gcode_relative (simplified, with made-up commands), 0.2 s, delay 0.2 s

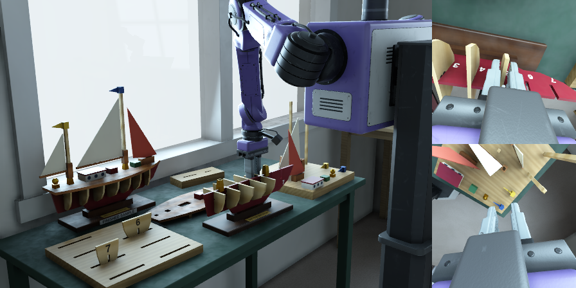R 524 -368 281, 0 0 -100, 81 -58 0, 24. L 429 37 116, 0 0 -100, 5 -100 0, 16. Base. Camera -639 1109 598, 74 -63 -24, -66 -75 -2

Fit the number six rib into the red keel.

T2 G91 G1 X6.1 Y8.2 Z17.5 A0.0 B-0.1 C2.5 S29.9
